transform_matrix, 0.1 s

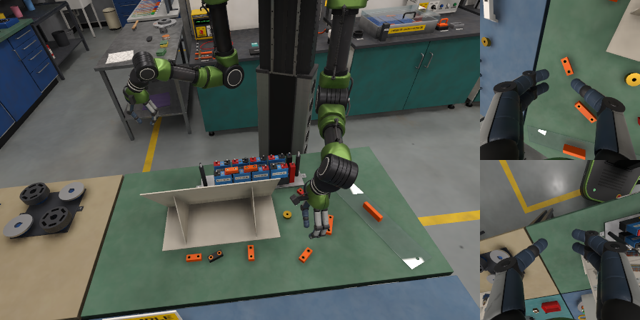R 340 -439 265, 0 0 -100, -31 95 0, 38, tips 0 -28 146, 12 26 147, -12 26 146. L 497 279 134, 37 6 -93, -70 -64 -32, 33, tips 0 26 145, 12 -25 146, -12 -25 146. Base. Camera 973 317 859, -64 -35 -69, -42 91 -7
right matrix: -0.950 -0.313 0.002 0.340 -0.313 0.950 0.002 -0.439 -0.003 0.001 -1.000 0.265; gripper: 0.038; thumb: 0.000 -0.028 0.146; index: 0.012 0.026 0.147; middle: -0.012 0.026 0.146
left matrix: 0.612 -0.697 0.374 0.497 -0.765 -0.642 0.056 0.279 0.201 -0.320 -0.926 0.134; gripper: 0.033; thumb: 0.000 0.026 0.145; index: 0.012 -0.025 0.146; middle: -0.012 -0.025 0.146
base: 0.000 0.000 0.000

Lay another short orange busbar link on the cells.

right matrix: -0.950 -0.313 0.001 0.340 -0.313 0.950 0.002 -0.439 -0.002 0.002 -1.000 0.264; gripper: 0.037; middle: -0.012 0.027 0.146
left matrix: 0.754 -0.613 0.235 0.510 -0.636 -0.771 0.028 0.281 0.164 -0.170 -0.972 0.116; gripper: 0.034; thumb: 0.000 0.025 0.145; middle: -0.012 -0.024 0.146
